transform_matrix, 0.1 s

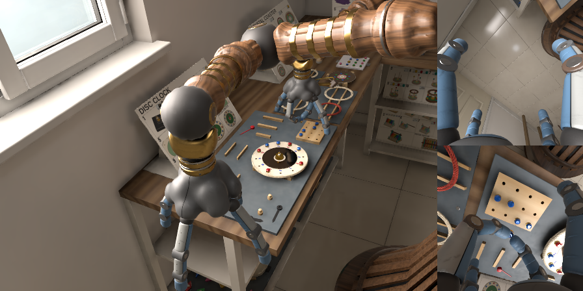R 528 -226 68, 0 0 -100, 37 93 0, 6, tips 0 -13 163, 117 0 176, 0 13 163, -120 0 175. L 445 548 292, 0 0 -100, 0 -100 0, 195, tips 0 110 179, 110 0 179, 0 -110 179, -110 0 179. Camera 141 939 867, 45 -67 -59, -87 -48 -11
right matrix: -0.929 0.369 -0.001 0.528 0.369 0.929 0.000 -0.226 0.001 0.000 -1.000 0.068; gripper: 0.006; thumb: 0.000 -0.013 0.163; index: 0.117 0.000 0.176; middle: 0.000 0.013 0.163; ring: -0.120 0.000 0.175
left matrix: 1.000 0.000 -0.001 0.445 0.000 -1.000 0.003 0.548 -0.001 -0.003 -1.000 0.292; gripper: 0.195; thumb: 0.000 0.110 0.179; index: 0.110 0.000 0.179; middle: 0.000 -0.110 0.179; ring: -0.110 0.000 0.179

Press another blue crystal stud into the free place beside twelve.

right matrix: -0.897 0.442 0.002 0.549 0.442 0.897 0.001 -0.165 -0.001 0.002 -1.000 0.068; gripper: 0.000; thumb: 0.000 -0.007 0.159; middle: 0.000 0.005 0.158; ring: -0.117 0.000 0.176
left matrix: 1.000 -0.001 -0.001 0.446 -0.001 -1.000 0.001 0.549 -0.001 -0.001 -1.000 0.291
